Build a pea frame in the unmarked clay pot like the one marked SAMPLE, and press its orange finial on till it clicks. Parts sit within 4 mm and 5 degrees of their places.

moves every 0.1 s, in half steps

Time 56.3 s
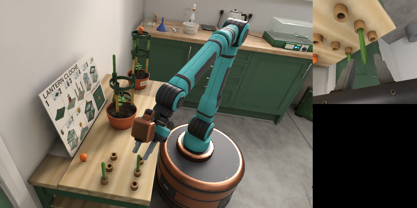C536 R499641364461577449580500439036

R488524485
R492516490
R496508495
hold
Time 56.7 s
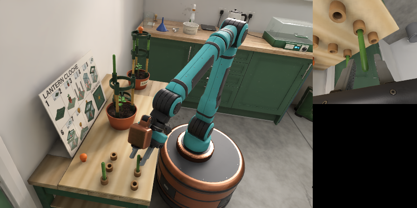C536 R497644362461577449580500439036

hold
R503498501499500498464
hold
hold
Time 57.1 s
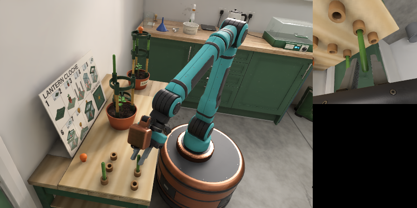C536 R497644361462577449580500439013

hold
hold
hold
R503472501
R501446502
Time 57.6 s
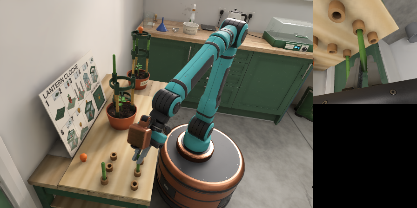C536 R497643361462577449580499439011

R499408509501504502500
R495384521501508502500
R483368542500512500500
R473366562500516500500
